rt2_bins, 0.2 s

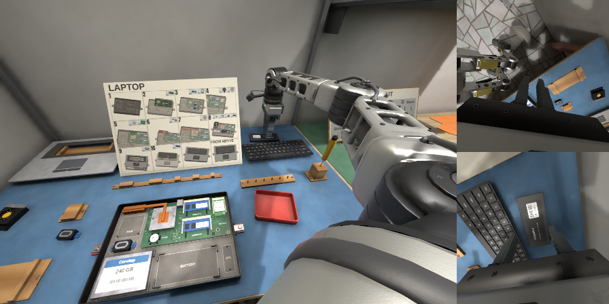R 476 -564 53, 0 1 -100, 80 -61 -1, 64. L 289 289 196, 0 0 -100, 99 16 0, 16. Base. Head -39 39. Camera 107 -54 422, 60 -49 -63, -63 -78 0

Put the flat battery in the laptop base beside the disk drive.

0 133 126 122 127 129 124 108 128 128 128 128 128 128 217 128 128 128 128 128
